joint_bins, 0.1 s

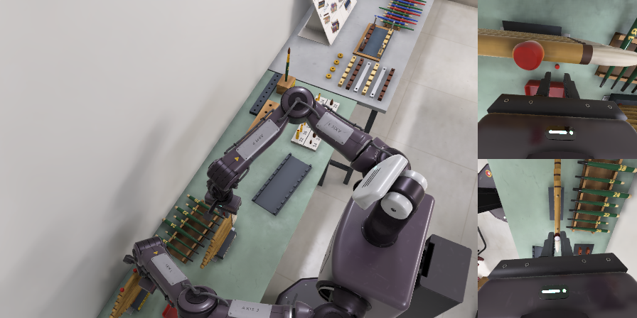R joints 104 15 -115 89 -69 14 71, 497 -46 985, 0 0 -100, 100 5 0, 11. L joints 86 20 -123 51 -60 17 125, 610 231 858, 0 0 -100, -3 -100 0, 25. Torso joints 800. Base. Camera 167 442 2220, 26 -48 -84, -90 -44 -3

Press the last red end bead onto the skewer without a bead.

128 128 128 128 128 128 128 0 125 127 128 125 129 128 127 59 128 128 128 128
